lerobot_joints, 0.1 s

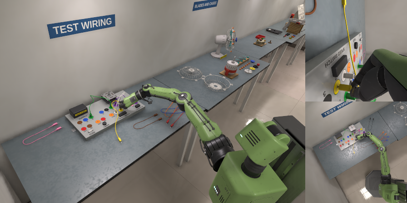R joints -28 93 43 47 32, 440 -753 71, 57 -52 -64, 71 70 6, 0, tips 13 39 125, 17 54 126, 7 44 69, -10 40 61. Torso joints 462. Base. Camera 546 338 957, -23 -76 -61, -97 22 9
{"j1.pos": -28.3, "j2.pos": 93.2, "j3.pos": 43.1, "j4.pos": 47.5, "j5.pos": 32.4, "grip.pos": 0, "thumb_x.pos": 13.1, "thumb_y.pos": 38.7, "thumb_z.pos": 124.5, "index_x.pos": 17.1, "index_y.pos": 53.5, "index_z.pos": 126.3, "middle_x.pos": 6.7, "middle_y.pos": 43.6, "middle_z.pos": 68.7, "ring_x.pos": -9.7, "ring_y.pos": 40.4, "ring_z.pos": 60.7, "t1.pos": 461.9, "forward.pos": 0.0, "left.pos": 0.0, "turn_left.pos": 0.0}

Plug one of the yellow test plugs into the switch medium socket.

{"j1.pos": -28.4, "j2.pos": 92.4, "j3.pos": 43.4, "j4.pos": 46.5, "j5.pos": 32.6, "grip.pos": 0, "thumb_x.pos": 15.7, "thumb_y.pos": 52.3, "thumb_z.pos": 120.0, "index_x.pos": 18.5, "index_y.pos": 38.6, "index_z.pos": 120.8, "middle_x.pos": 6.7, "middle_y.pos": 43.6, "middle_z.pos": 66.6, "ring_x.pos": -9.7, "ring_y.pos": 40.4, "ring_z.pos": 59.6, "t1.pos": 461.0, "forward.pos": -0.1, "left.pos": 0.0, "turn_left.pos": 0.0}
